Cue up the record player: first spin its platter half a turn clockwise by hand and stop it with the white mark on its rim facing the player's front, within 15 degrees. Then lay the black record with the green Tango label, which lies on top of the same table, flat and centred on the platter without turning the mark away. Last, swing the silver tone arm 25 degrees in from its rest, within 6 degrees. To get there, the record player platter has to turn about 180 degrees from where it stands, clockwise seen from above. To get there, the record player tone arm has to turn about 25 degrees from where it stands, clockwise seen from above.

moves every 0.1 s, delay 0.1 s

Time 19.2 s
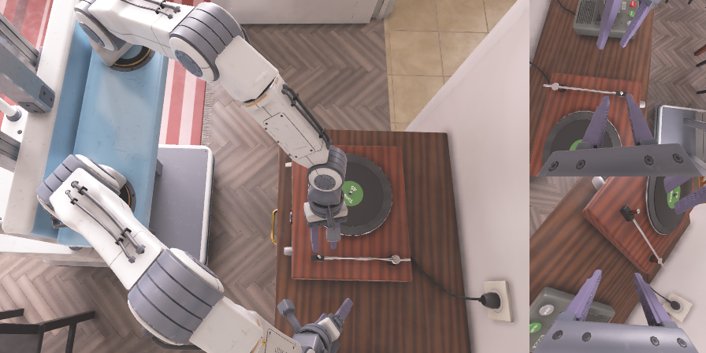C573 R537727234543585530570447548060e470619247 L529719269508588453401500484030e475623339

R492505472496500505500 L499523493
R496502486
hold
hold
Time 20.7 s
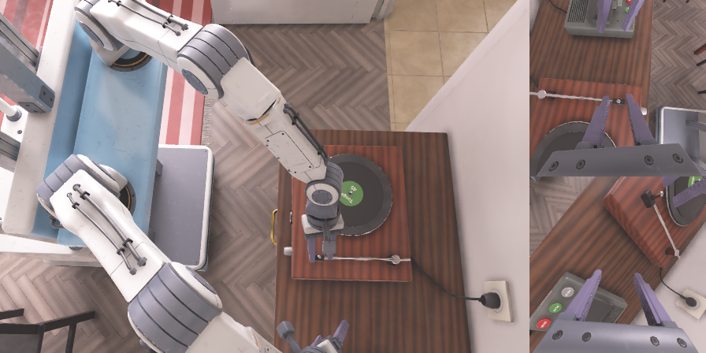C573 R534729225539588527572453551060e469622243 L529726266507588453401500485030e477630335

L500515500500500500490
L500521500
L500521500
L500515500
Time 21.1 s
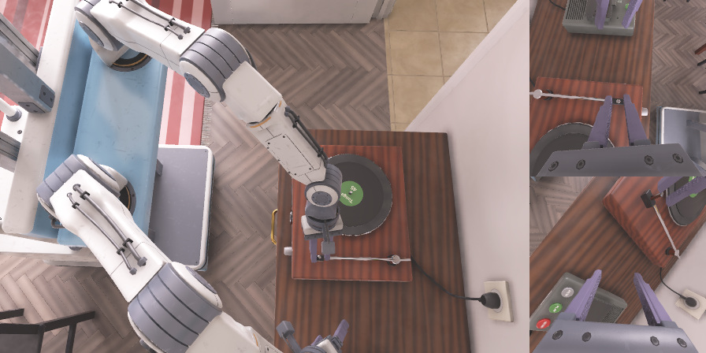C573 R534729225539588527572453551060e469622243 L529729265507588453401500485020e477632334

L500508500
hold
L500500500500500500480
hold
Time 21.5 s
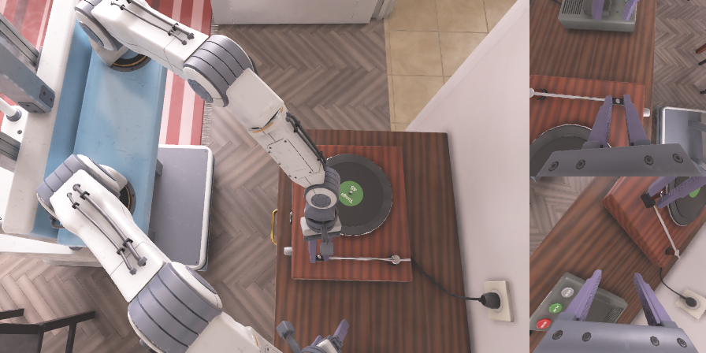C573 R534729225539588527572453551060e469622243 L529733265507588453401500485020e478635334

hold
hold
L500500502
L501500508500501500500
L502500516500503500500
